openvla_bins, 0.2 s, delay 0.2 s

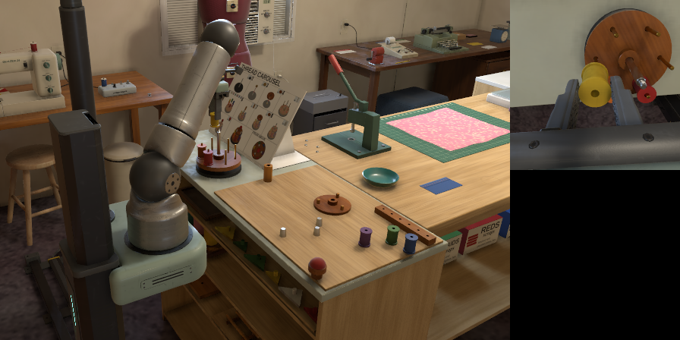R -135 -188 1771, -3 90 44, 52 39 -76, 31. Base. Camera 786, 3 -90 -44

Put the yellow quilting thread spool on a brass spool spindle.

124 138 130 128 128 128 0 128 128 128
